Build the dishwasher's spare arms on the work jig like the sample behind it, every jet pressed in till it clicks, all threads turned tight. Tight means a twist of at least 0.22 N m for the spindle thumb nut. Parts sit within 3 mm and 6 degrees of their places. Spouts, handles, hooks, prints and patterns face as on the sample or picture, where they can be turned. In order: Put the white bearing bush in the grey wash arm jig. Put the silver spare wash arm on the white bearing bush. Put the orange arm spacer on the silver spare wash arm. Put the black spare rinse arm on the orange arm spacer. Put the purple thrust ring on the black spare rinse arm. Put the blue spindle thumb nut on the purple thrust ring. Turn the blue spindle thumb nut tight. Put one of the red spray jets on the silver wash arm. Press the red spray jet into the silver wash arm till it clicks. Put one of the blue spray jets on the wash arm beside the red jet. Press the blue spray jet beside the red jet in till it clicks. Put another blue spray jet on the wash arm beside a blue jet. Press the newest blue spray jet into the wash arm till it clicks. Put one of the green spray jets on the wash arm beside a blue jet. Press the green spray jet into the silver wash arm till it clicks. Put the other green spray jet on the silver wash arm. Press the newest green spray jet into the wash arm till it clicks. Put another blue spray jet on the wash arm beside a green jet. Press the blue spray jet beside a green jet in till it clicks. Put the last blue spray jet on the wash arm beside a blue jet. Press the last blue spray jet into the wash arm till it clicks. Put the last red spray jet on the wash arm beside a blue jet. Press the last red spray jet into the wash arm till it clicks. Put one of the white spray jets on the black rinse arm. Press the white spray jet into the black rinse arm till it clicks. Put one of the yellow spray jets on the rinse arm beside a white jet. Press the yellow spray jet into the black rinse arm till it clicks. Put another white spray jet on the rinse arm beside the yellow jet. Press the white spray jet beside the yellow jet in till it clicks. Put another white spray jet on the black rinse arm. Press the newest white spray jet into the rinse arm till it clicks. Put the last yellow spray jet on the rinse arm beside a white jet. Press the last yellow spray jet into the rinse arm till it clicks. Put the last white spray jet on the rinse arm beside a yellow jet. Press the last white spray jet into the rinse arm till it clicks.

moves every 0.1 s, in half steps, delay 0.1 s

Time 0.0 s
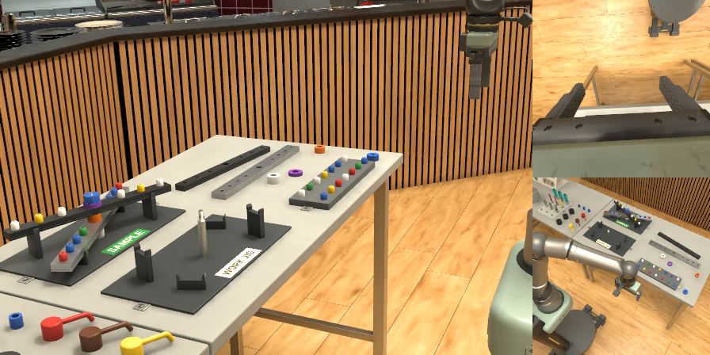C519 R611588632500600500457500410110e612502546

hold
R490490500500498502500
R474476501501494504500
R454460503504488507500
R438446504504484509500
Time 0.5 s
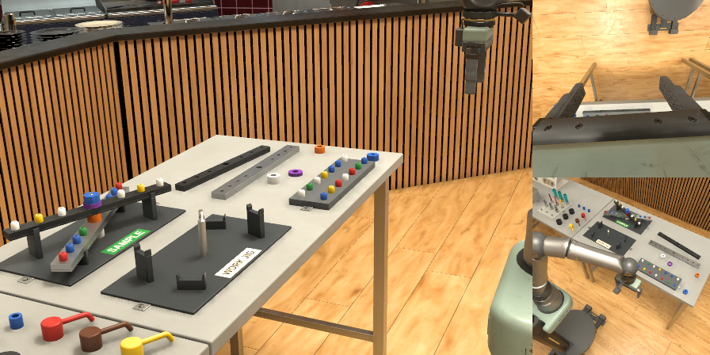C519 R605583632497600501462500408110e611501544

R427436504504482511500
R424434505505482513500
R424434505503482514500
R424434505503482514500
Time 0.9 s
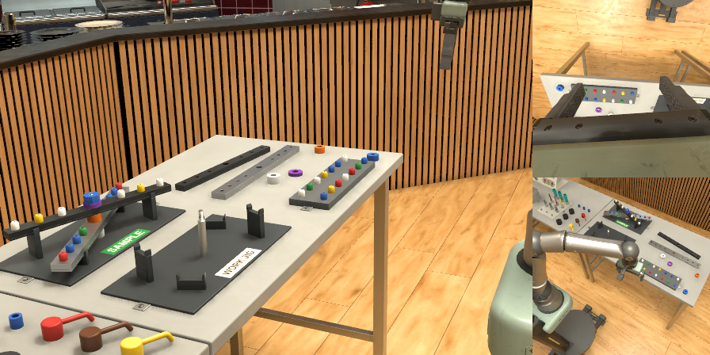C519 R589568633487599503475500403110e610501543

R424434505503480514500
R425432503502480512500
R425434505502482512500
R424434505501482514500
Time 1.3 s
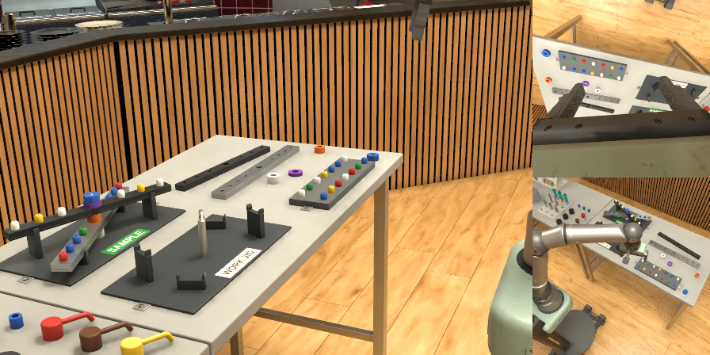C519 R570551635476597502491500400110e607502545

R425434505501482514500
R427436502501482514500
R437446500500484512500
R453460501500488508500
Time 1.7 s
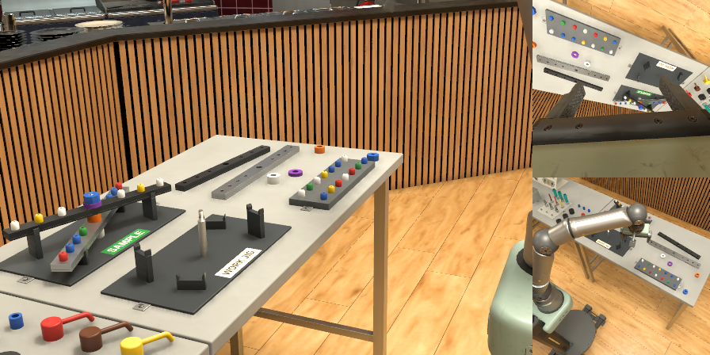C519 R555538635467595499504500400110e603506552

R474476501499494504500
R490492502
R498500500
R500500500500500502500
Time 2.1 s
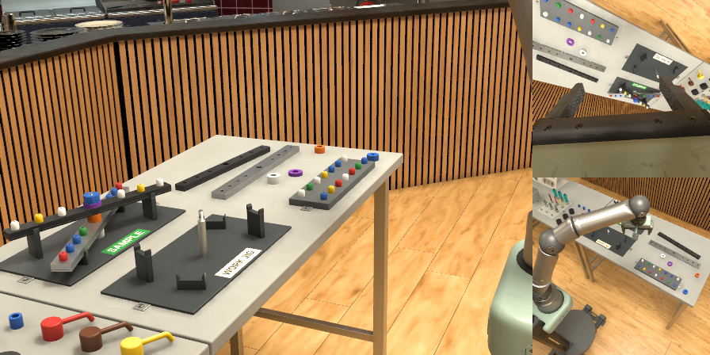C519 R552536635466594498506500400110e602507555

hold
hold
B501500496
B505500485
